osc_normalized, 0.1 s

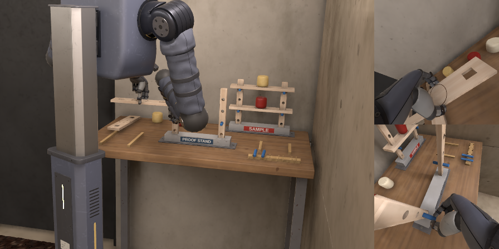R 438 54 106, 26 59 -76, 40 -79 -47, 1, tips 15 36 124, 16 58 125, 6 45 63, -10 43 55, -22 42 50. L 541 330 133, 0 0 -100, -91 -42 0, 52, tips 15 -14 124, 23 -81 125, 6 -81 125, -10 -43 56, -22 -42 51. Base. Camera -997 -1102 585, 77 58 -26, 61 -79 3

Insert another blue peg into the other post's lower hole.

[0.030, 0.014, 0.003, 0.000, 0.000, 0.000, 1.00, 0.000, 0.000, 0.000, 0.000, 0.000, 0.000, 0.000, 0.000, 0.000, 0.000, 0.000, 0.000, 0.000, 0.000, 0.000, 0.000, 0.000, 0.000, 0.000, 0.000, 0.000, 0.22, 0.000, 0.000, 0.000, 0.000, 0.000, 0.000, 0.000, 0.000, 0.000, 0.000, 0.000, 0.000, 0.000, 0.000, 0.000, 0.000, 0.000, 0.000]
